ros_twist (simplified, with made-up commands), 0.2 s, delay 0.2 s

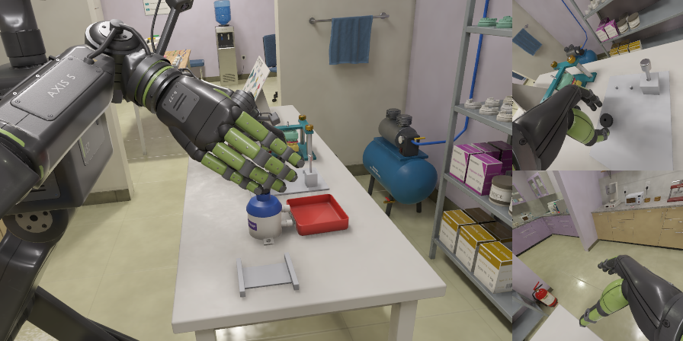R 418 -345 328, 73 19 -66, 24 -97 0, 96, tips 15 -12 123, 21 106 124, 4 106 125, -13 107 122, -28 104 102. L 513 256 52, 1 0 -100, -77 -64 -1, 44, tips 15 -17 124, 24 -77 126, 6 -76 126, -10 -40 66, -21 -39 60. Base. Camera 355 -784 497, 9 91 -41, 99 -13 -6

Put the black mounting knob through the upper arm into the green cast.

right_twist: {linear: {x: 0.000, y: 0.000, z: 0.000}, angular: {x: 0.00, y: 0.00, z: 0.00}}
right_gripper: {position: 0.096}
right_thumb: {thumb_x: 0.000, thumb_y: 0.000, thumb_z: 0.000}
right_index: {index_x: 0.000, index_y: 0.000, index_z: 0.000}
right_middle: {middle_x: 0.000, middle_y: 0.000, middle_z: 0.000}
right_ring: {ring_x: 0.000, ring_y: 0.000, ring_z: 0.000}
right_little: {little_x: 0.000, little_y: 0.000, little_z: 0.000}
left_twist: {linear: {x: 0.001, y: 0.003, z: -0.042}, angular: {x: 0.03, y: 0.04, z: 0.00}}
left_gripper: {position: 0.044}
left_thumb: {thumb_x: 0.000, thumb_y: 0.000, thumb_z: 0.000}
left_index: {index_x: 0.000, index_y: 0.000, index_z: 0.000}
left_middle: {middle_x: 0.000, middle_y: 0.000, middle_z: 0.000}
left_ring: {ring_x: 0.000, ring_y: 0.000, ring_z: 0.000}
left_little: {little_x: 0.000, little_y: 0.000, little_z: 0.000}
cmd_vel: {linear: {x: 0.000, y: 0.000}, angular: {z: 0.00}}
